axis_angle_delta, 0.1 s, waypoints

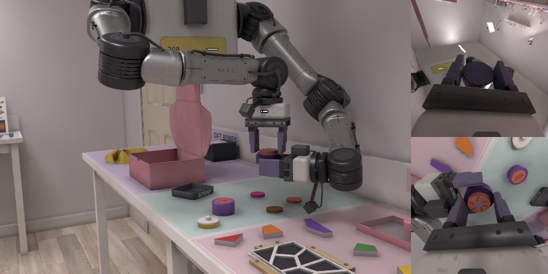R 424 33 1001, 0 0 -100, -75 -66 0, 53. L 425 34 960, -79 -61 0, 61 -79 0, 58. Base. Camera 1272 -516 1165, -90 41 -13, 42 91 -3

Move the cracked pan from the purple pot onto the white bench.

right position: 0.0 0.0 0.0; rotation: 0.43 -0.90 -0.10 0.4; gripper: 4.6
left position: 0.0 -0.1 0.1; rotation: -0.62 -0.28 -0.73 0.1; gripper: 4.9
base: -0.1 0.0 0.0
